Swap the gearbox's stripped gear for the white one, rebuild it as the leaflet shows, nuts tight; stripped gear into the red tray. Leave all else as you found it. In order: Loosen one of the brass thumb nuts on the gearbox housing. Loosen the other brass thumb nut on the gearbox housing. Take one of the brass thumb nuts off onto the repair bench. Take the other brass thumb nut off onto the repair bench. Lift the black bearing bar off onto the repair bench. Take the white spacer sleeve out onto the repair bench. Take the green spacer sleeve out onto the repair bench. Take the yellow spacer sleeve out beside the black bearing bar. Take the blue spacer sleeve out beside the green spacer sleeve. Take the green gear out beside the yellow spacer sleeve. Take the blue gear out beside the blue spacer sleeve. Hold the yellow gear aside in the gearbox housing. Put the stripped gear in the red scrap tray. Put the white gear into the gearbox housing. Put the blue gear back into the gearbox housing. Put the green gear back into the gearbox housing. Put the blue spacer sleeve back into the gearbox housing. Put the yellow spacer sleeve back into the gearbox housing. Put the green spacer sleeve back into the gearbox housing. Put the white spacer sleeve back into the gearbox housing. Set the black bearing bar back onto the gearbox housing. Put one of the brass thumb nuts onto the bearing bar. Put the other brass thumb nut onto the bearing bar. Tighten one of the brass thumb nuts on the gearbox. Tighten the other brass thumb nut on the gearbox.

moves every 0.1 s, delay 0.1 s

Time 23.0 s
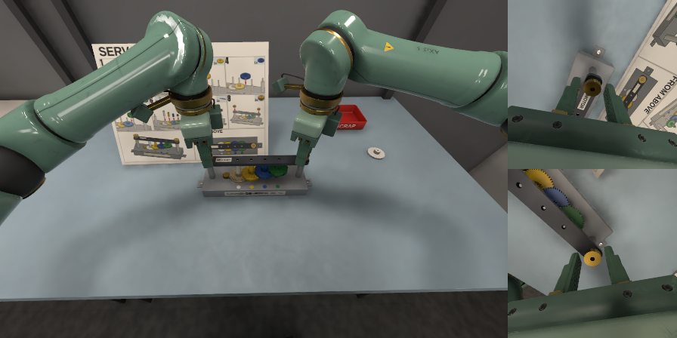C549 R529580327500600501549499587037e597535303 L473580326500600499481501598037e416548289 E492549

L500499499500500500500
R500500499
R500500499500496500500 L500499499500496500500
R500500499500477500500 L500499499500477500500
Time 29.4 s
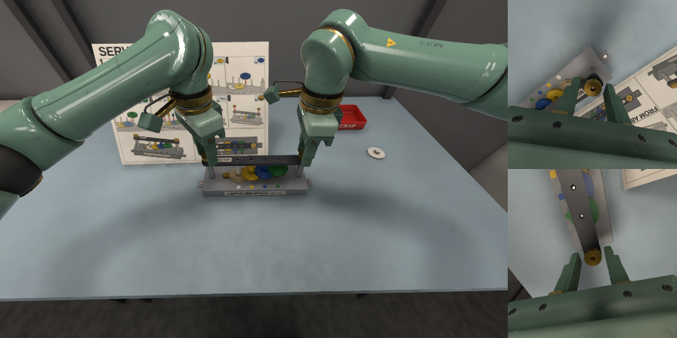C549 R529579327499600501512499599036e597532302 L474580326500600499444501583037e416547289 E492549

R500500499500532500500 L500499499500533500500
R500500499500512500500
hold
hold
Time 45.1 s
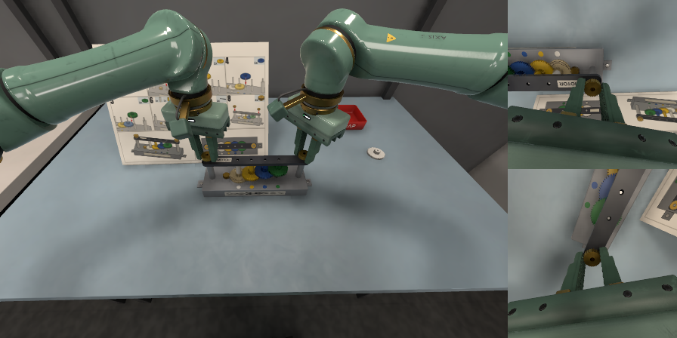C549 R529579327500600501432499573024e597527302 L473580326501600500401501511024e413535289 E492549

R500499499500445500500 L501499498499445500500
R500499499500445500500 L501499498500445500500
R500499499500444500500 L501499498500444500500
R500499499500444500500 L501499499499444500500
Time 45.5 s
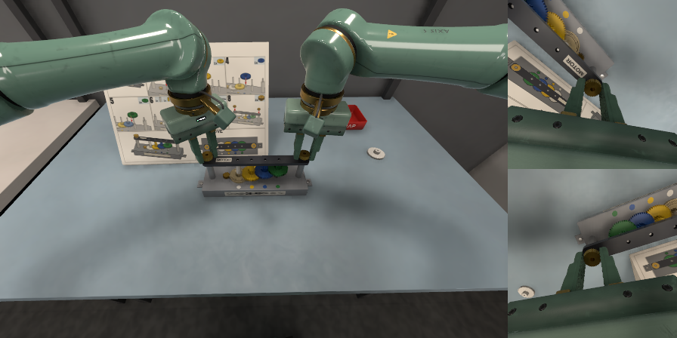C549 R529579327499600501400499500024e597524301 L473580326501600500425500434024e413526287 E492549

R500499499500445500500 L502499499499445500500
R500499499500444500500 L502499499500445500500
R500499499500444500500 L502499499499445501500
R500499499500444500500 L502499499499445501500
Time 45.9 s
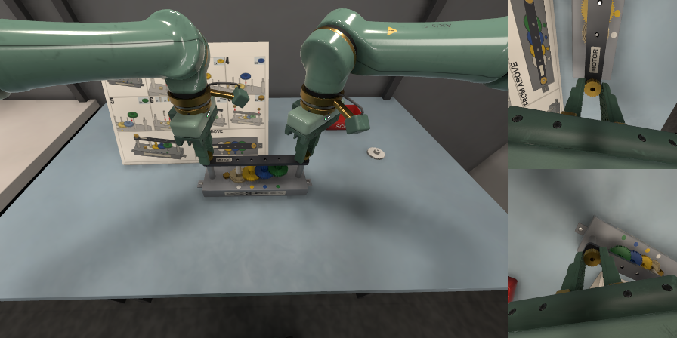C549 R529579327499600501433500426024e597521301 L473579326501600500498500400024e414518286 E492549

R500499499500444500500 L502499500500444500500
R500499499500445500500 L501500500500444500500
R500499499500444500500 L501500500500444500500
R500499500500444500500 L501500500500445500500
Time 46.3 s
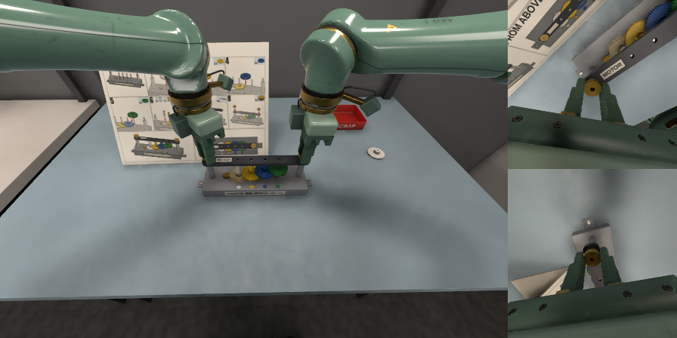C549 R529579327500600501509501400024e597518300 L474579326501600499572499431023e417510284 E492549

R500499500500444500500 L501500500500445500500e506488496
R501499500500445500500 L500500500500445501500e504494498
R500499500500445500500 L500500500500444501500e501498499
R500499500500445500500 L500500500501444501500e500500500
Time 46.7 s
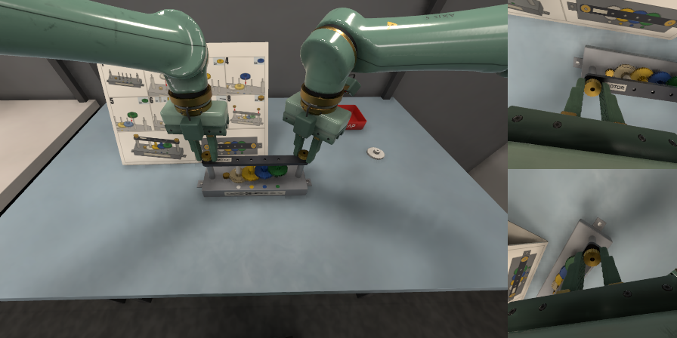C549 R529579327499600501579501439024e596516300 L474579326501600499600499506023e420504283 E492549

R500499499500444500500 L500500500501445500500e498501500
R500499499500457500500 L500499500500458500500e498503501
R500498500500479499500 L500498500500479500500
R500497500 L500497500
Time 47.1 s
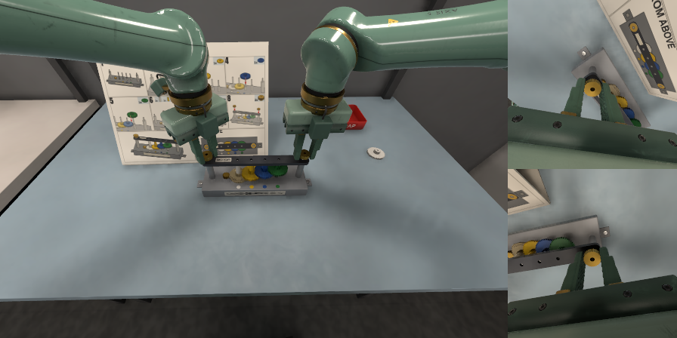C549 R529579327499600501599501510024e596514299 L474579326501600499569500573023e420504283 E492549

R500497499 L499497500
R500497499
R500498500 L500498500
hold
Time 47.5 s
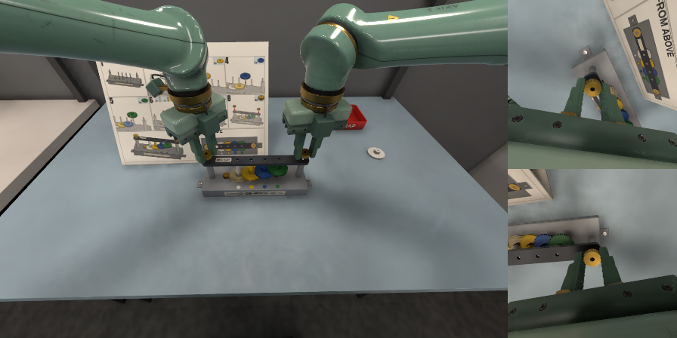C549 R529578327500600501599500515024e595513299 L474578326501600500565500576023e420504283 E492549

hold
hold
R500495499 L499494499
R500491499500503500500 L499489499500504500500
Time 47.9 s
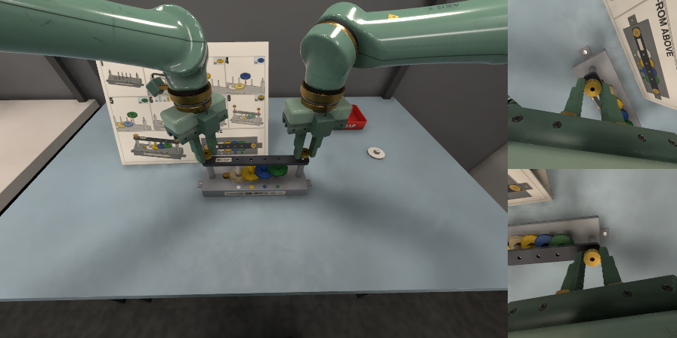C549 R529578327500600501599500515024e595513299 L474578326501600500565500576023e420504282 E492549

R500490499500522500500 L496487496500522500500
R500493498500543500500 L492489493500542500500
R499494495500553500500e500498499 L483493486500552500500
R498494491500554500500 L475496480499554500500
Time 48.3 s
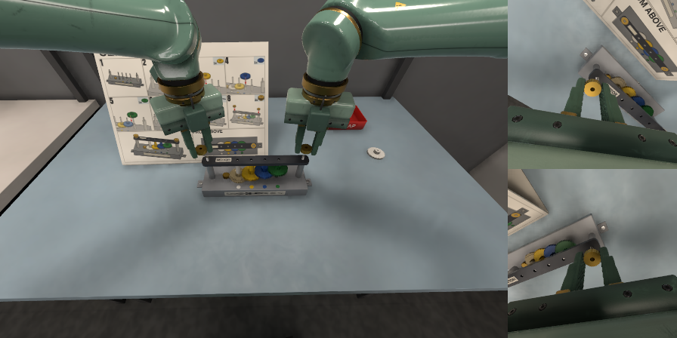C549 R529574326500600501596500473024e595512298 L471573324501600500590499543023e416505281 E492549

R497495488500554500500 L469500476499554500500
R496497485500554500500 L469506475499554500500
R496499483500554500500 L474518479500553500500
R496499481500554500500 L479528483500554500500
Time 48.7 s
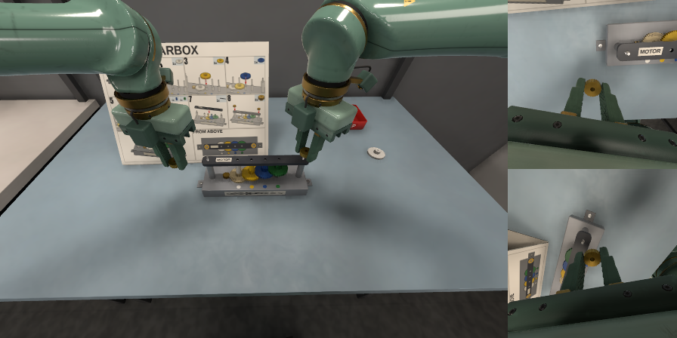C549 R528572321500600501548501412024e596512298 L459575315501600500594499465023e400513277 E492549

R496499480500554500500 L488535489499554500500
R496500480500555500500 L495539494499554500500
R496501480500555500500 L499539498500554500500
R496502480500555500500 L500536499501550499500
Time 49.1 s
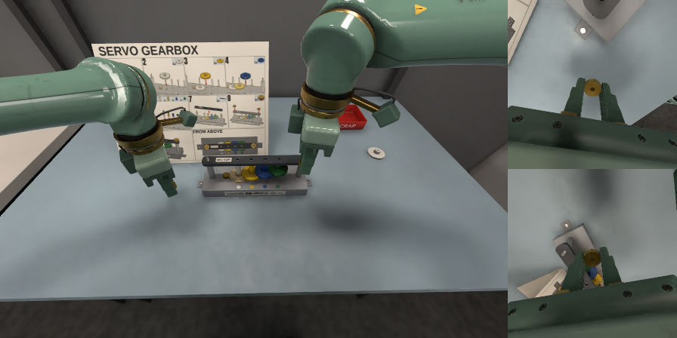C549 R526573313500600501469501405024e597514298 L454590311500600498540498408023e392529275 E492549

R495504481500554500500 L500528499501531500500
R496507482500554500500 L500520498501511500500
R497511484500554500500e499510504 L500512499
R497514486500555500500e498513505 L500508499500500500500
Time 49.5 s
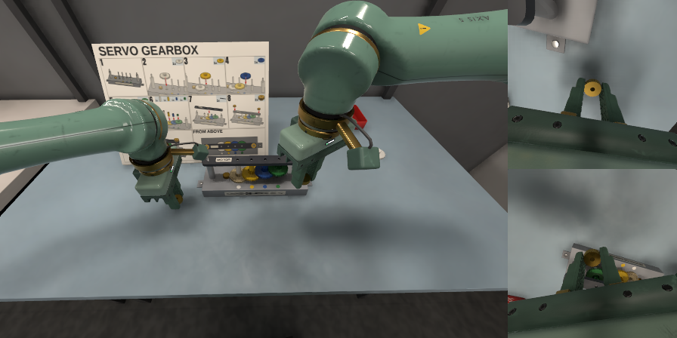C549 R525575305500600501410500456024e597518300 L454602310500600499503499400023e392542276 E492549

R497516488500554500500e499514505
R498517491500554500500e499518505 L500501499500500500517
R499518495500555500500e501519504 L500499500
R500519496500555500500e500522504
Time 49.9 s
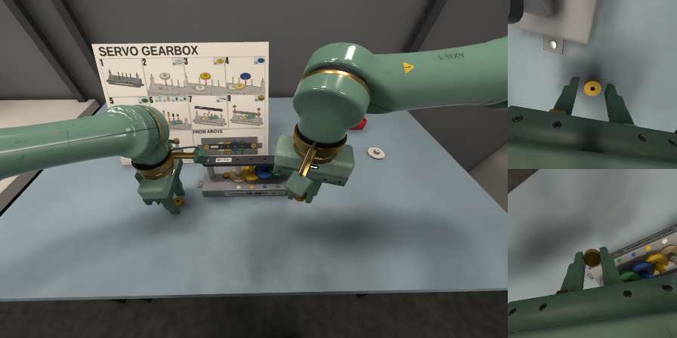C549 R523583301500600501406499535024e596525302 L454604311500600499503499400040e392543276 E492549

R500520498500554500500e500522503
R500519499500554500500
R500518499500555500500
R500519499500551500500
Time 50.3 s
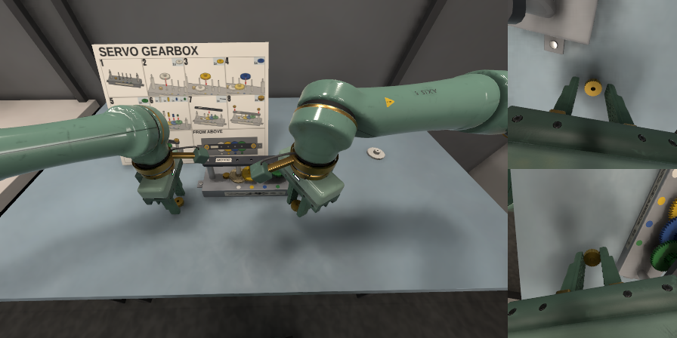C549 R523591301500600500461499592024e596534304 L454604311500600499503499400040e392543276 E492549

R500517500500532500500
R500515500
R500512499
R501510499
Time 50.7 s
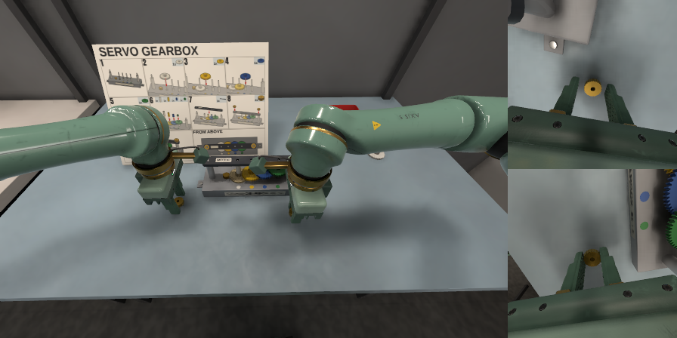C549 R523599301499600500498500600024e596542304 L454604311500600499503499400040e392543276 E492549

R501508499
R500506499
R500504499501501500500
R500503500
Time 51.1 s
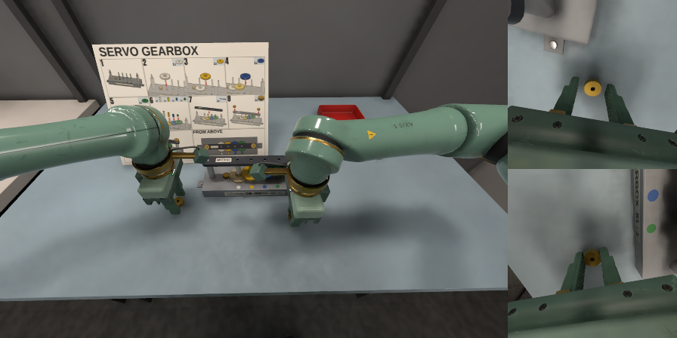C549 R523602301499600500498499600024e596544303 L454604311500600499503499400040e392543276 E492549

R500503500500500500500
R500502500
R500501499
R500500499500500500517
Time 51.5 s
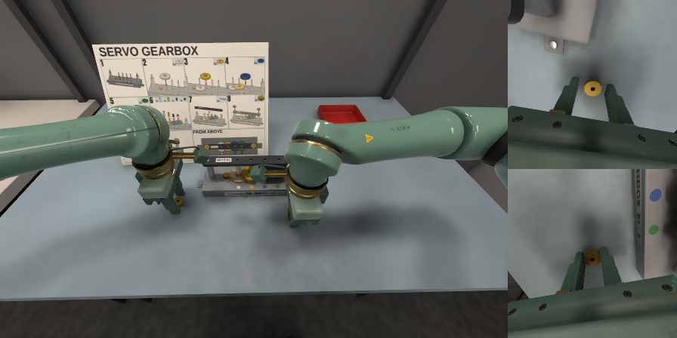C549 R523603301500600501499499600024e596545303 L454604311500600499503499400040e392543276 E492549

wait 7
R500499499
hold
hold
hold
R500489500
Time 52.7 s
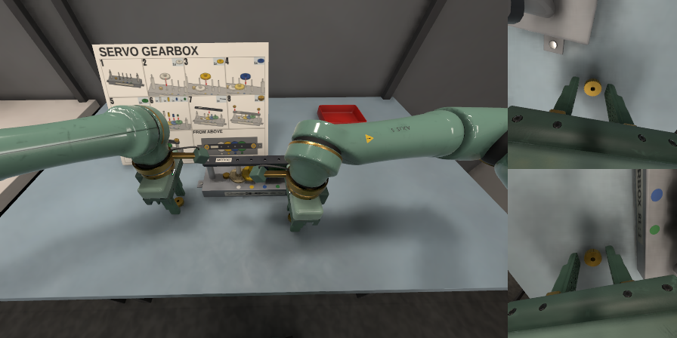C549 R523603301500600501499499600041e596545303 L454604311500600499503499400040e392543276 E492549

R500476500
R500463499
R499454500
R495451506
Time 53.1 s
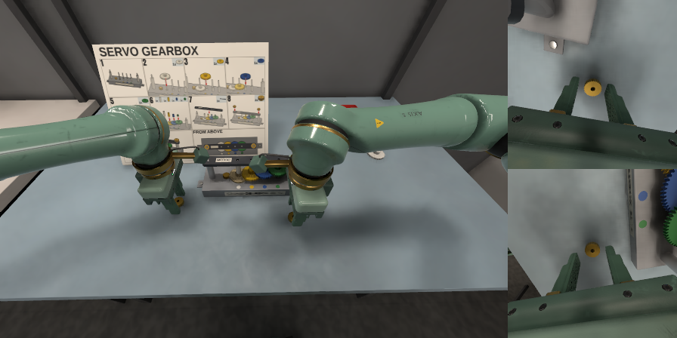C549 R523594301499600501499499600041e596540304 L454604311500600499503499400040e392543276 E492549

R489455512
R480469524
R471483534
R467494539
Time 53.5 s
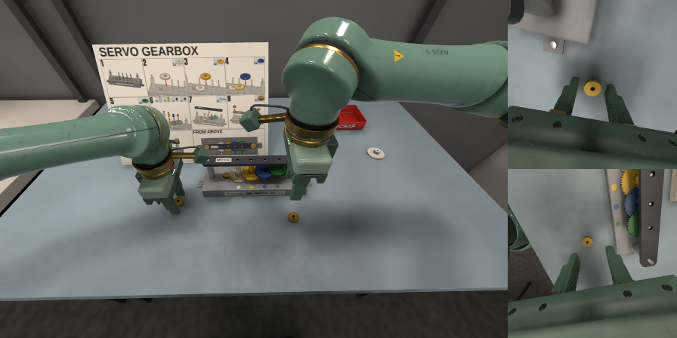C549 R519576306499600501498499600041e591530305 L454604311500600499503499400040e392543276 E492549

R467500540
R471508536
R477515528
R487518516
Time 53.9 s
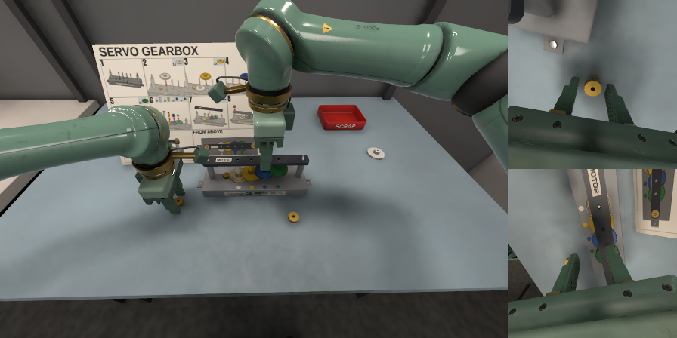C549 R505576322500600499498501600041e576528309 L454604311500600499503499400040e392543276 E492549

R496517506
R500511501
hold
hold
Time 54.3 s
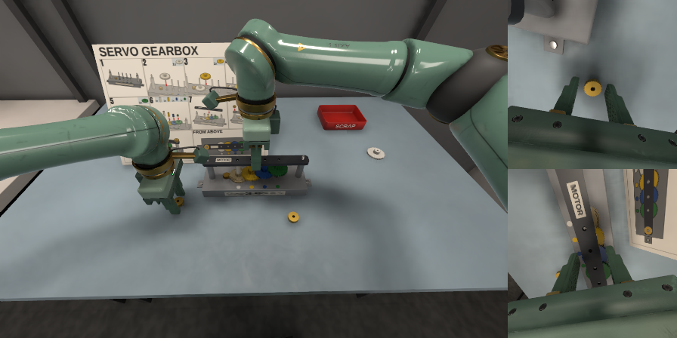C549 R502582327500600500498500600041e572531310 L454604311500600499503499400040e392543276 E492549

hold
R500500499501500500460
hold
hold
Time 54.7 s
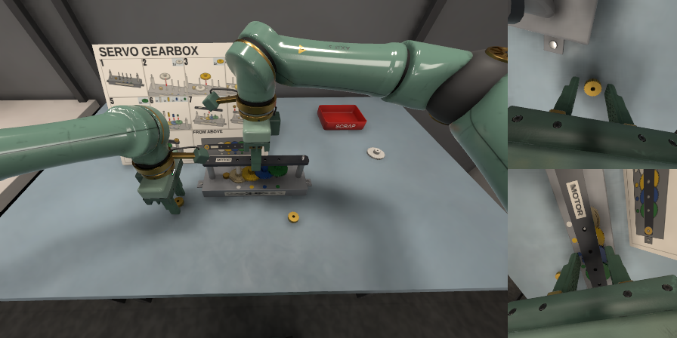C549 R502582326500600501498499600026e572532310 L454604311500600499503499400040e392543276 E492549

R500499500
hold
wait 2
R500493499
R500486499 L500498499
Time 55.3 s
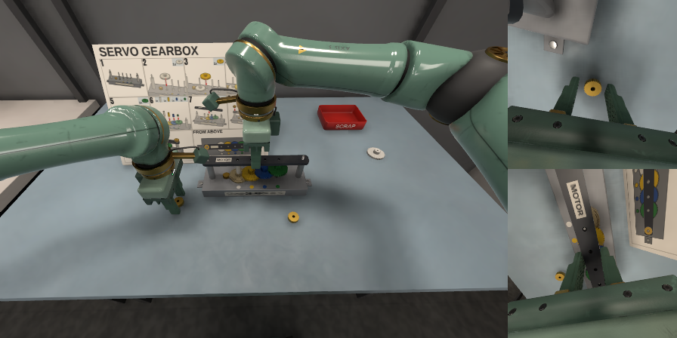C549 R502582327500600501498499600025e572532310 L454604311500600499503499400040e392543276 E492549

R500483499 L500490499
R500483498 L500479499500500500486
R500485492 L500466500
R500487482 L501456500
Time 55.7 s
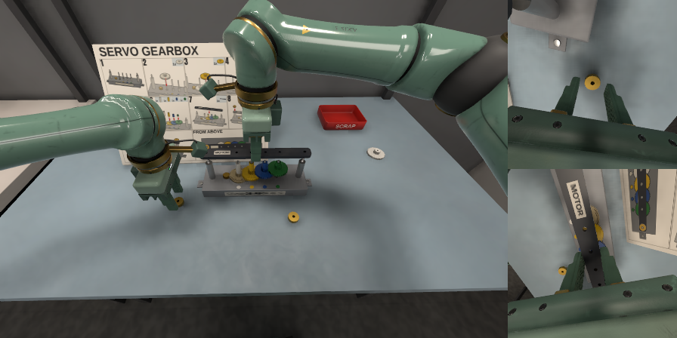C549 R502576326499600501498499600025e572528310 L454598311500600499503499400027e391541276 E492549

R500491467 L508453502
R500496455499500500500 L516457506
R501499449 L529470512
R501500447 L540484517
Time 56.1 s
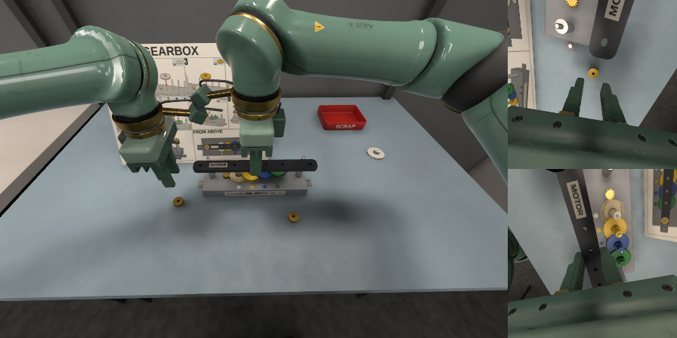C549 R502573314499600501498499600025e574527310 L457581312501600499503499400026e395528277 E492549

R501502447 L546494519
R501507448 L547499519
R501521456e489514503 L547501519
R501535467e491523503 L545504518
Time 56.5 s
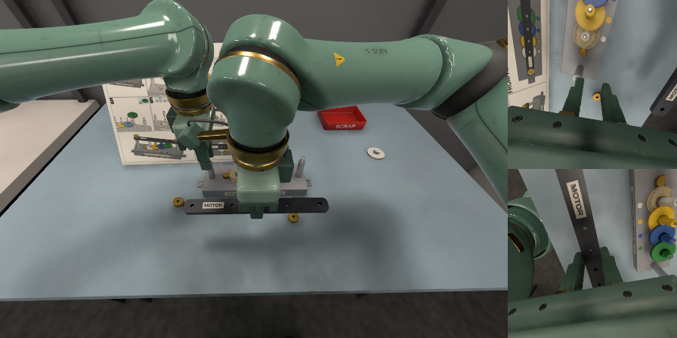C549 R502575290499600501499499600025e571530310 L478576321500600498503498400026e412524287 E492549

R501545481 L535515514
R500547492 L521526508
R500543497 L509526504
R500534498 L503519501
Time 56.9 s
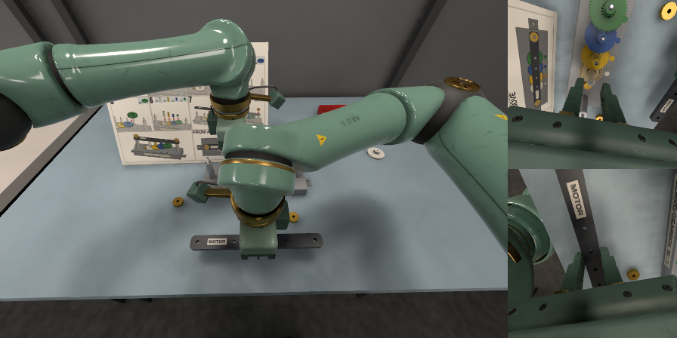C549 R502595283500600500499500600025e569541311 L490584326500600498503498400026e427528292 E492549

R500522499 L500510499
R500512499 L500503499
R500505500
hold
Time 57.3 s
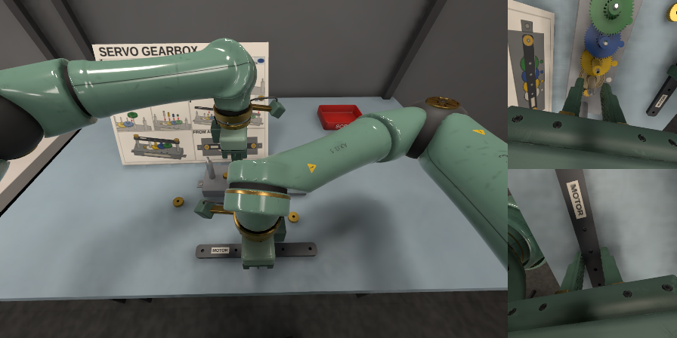C549 R502604283499600500499500600025e569548311 L491587327500600499503499400026e428531293 E492549

hold
L500500499500500500473
hold
hold
